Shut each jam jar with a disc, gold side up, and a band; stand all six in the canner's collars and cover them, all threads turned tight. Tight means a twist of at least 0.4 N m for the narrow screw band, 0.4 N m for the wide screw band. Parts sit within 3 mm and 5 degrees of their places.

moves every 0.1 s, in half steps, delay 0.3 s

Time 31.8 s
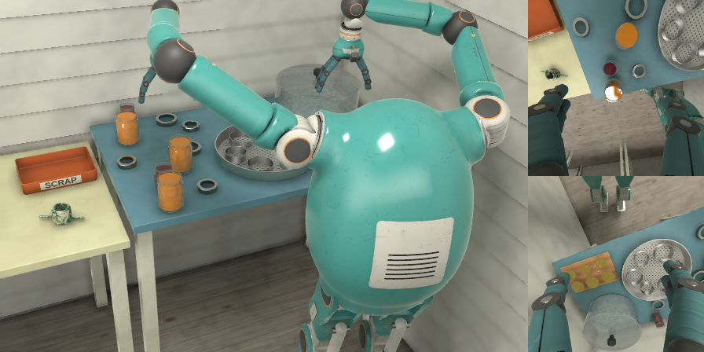C534 R567688644499600499401499487126t500425646i512574647m488574647e640640640 L442691623500600501599500514126t500575645i512426647m488426647e457634549

hold
R500508503e499518511 L500508503e495510504
R499526506497500500500e494552532 L498524504497500500500e481538507
R499546506494500499500e491584550 L489576486483496498500e468572514
R498552504e488592553 L490588487483496498500e483558518
R498554501e487592548 L504542515504502499500e515516506
R502544496e487578538 L509508518514504502500e532492496
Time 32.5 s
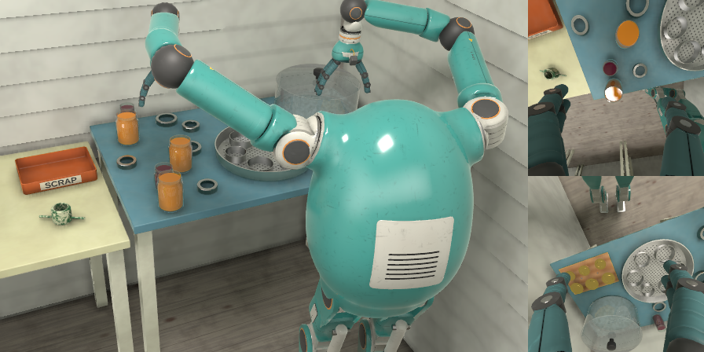C534 R567694645499600497401499487126t500425646i512574647m488574647e639651647 L441700621501600495599500515126t500575645i512426647m488426647e453642550

R504536495e488566530 L507516502e530502497
R500532497e487562525 L500530497503500500500e524514499
R499536498e486562521 L499536498e519522498
R499532498502500499500e488554517 L499532498503500500500e516526498
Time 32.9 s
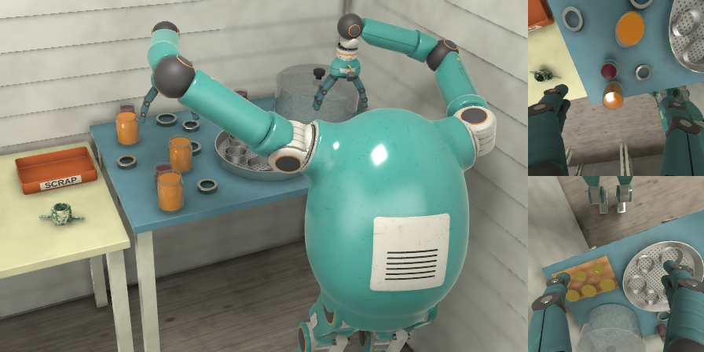C534 R567705645499600497401499487126t500425646i512574647m488574647e637669656 L442708623500600498599500513126t500575645i512426647m488426647e458645552

R500530497503500500500e487552515 L500530497e513530497
R502530496e488554514 L500530497e510534497
R500526497e486548511 L502526499502500499500e510536497
R499514498502500499500e486534508 L500514500503500500500e508528494
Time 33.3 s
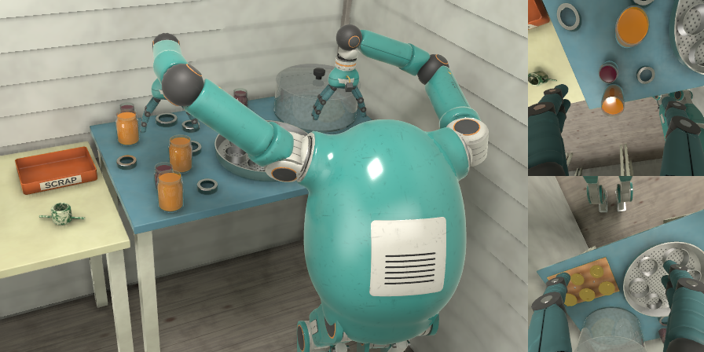C534 R566713645499600498401499487126t500425646i512574647m488574647e634682660 L441716623500600499599500513126t500575645i512426647m488426647e461651551

R500502500503500500500e490516503 L499502498e504514495
hold
hold
R500504500
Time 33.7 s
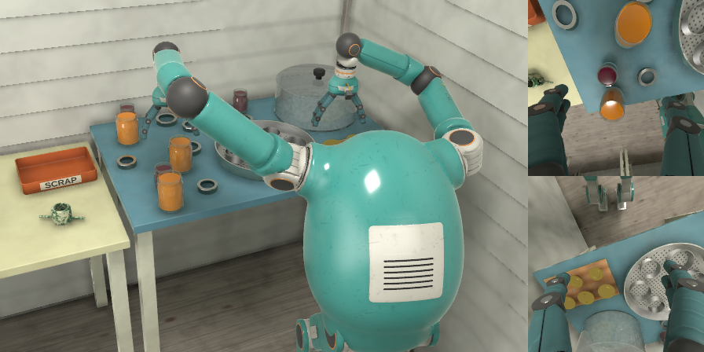C534 R566716644499600499401499487126t500425646i512574647m488574647e631690662 L441719623500600501599500513126t500575645i512426647m488426647e463656550

hold
L501502502499498498500
L505504504500496497500
L511508511504492492500
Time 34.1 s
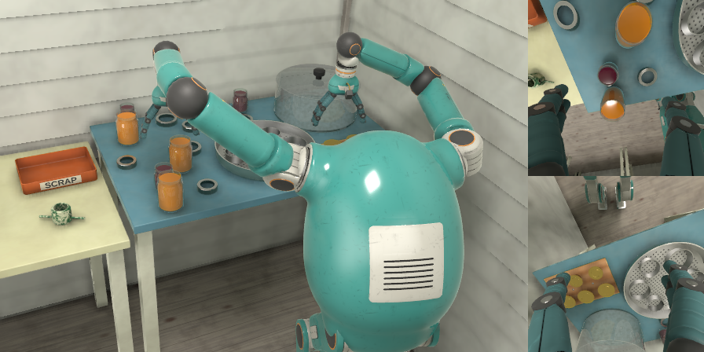C534 R566716644499600499401499487126t500425646i512574647m488574647e631690662 L441719623500600501599500513126t500575645i512426647m488426647e463656550

L520512520506486488500e485516504
L530516530505478484500e479524509
L541518537506472478500e475528514
L549518543505468471500e472532516
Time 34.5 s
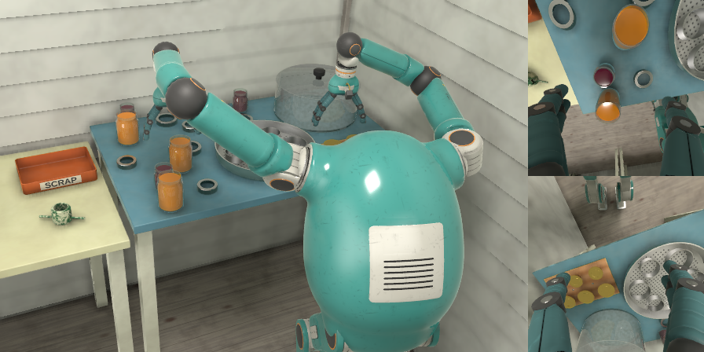C534 R567716644499600499401499487126t500425646i512574647m488574647e631690662 L444720625505600503598494520126t500575645i512426647m488426647e461658551

L560518548504464466500e470536520
L568514551499460463500e470540526
L574510554494456456500e470544530
L581502556490456455500e471548535
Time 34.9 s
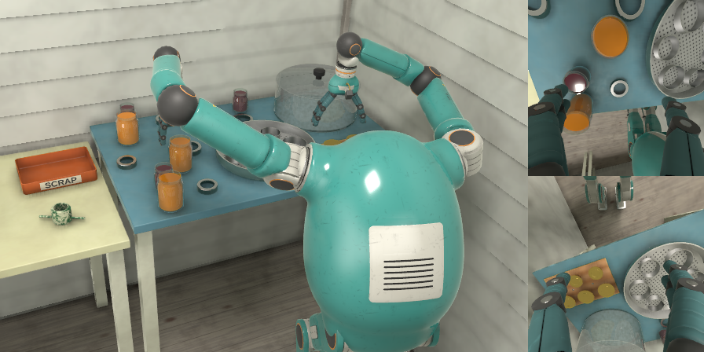C534 R566716644499600499401499487126t500425646i512574647m488574647e631690662 L456724634524596510587474542126t500575645i512426647m488426647e455665555

L587496554485458451500e472550539
L589488550479460450500e476548541
L590484547472462451500
L589478543466466450500
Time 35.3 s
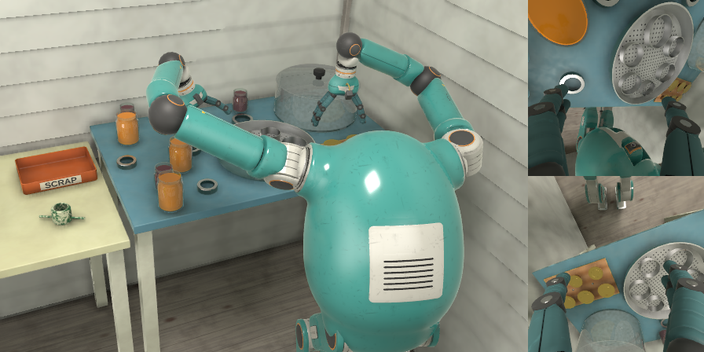C534 R566716644499600499401499487126t500425646i512574647m488574647e631690662 L474724647552584515555453569126t500575645i512426647m488426647e449675563

L585472538465470451500
L580468532463476455500
L574466527461480459500e496534544
L564468521463486465500
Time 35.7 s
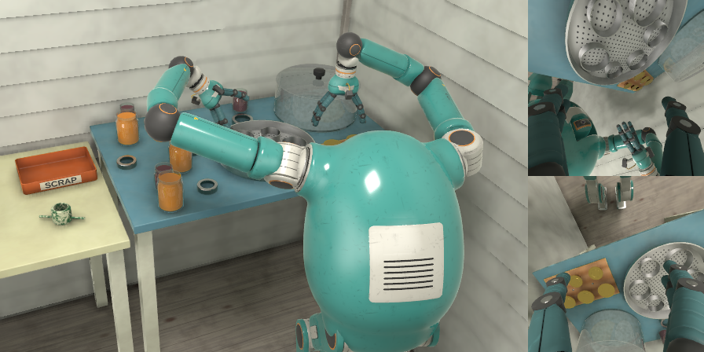C534 R566716644499600499401499487126t500425646i512574647m488574647e631690662 L494719656576564514518459590126t500575645i512426647m488426647e445686573

L555470516467490470500
L547474512470492475500
L536478507475496481500
L526484505482498486500
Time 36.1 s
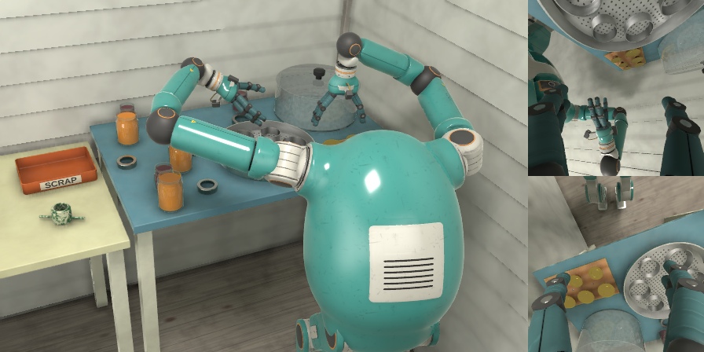C534 R567716644499600499401499487126t500425646i512574647m488574647e632690662 L510711661589544508499484599126t500575645i512426647m488426647e445693582

L515490503488498491500
hold
L503500500499500498500
hold
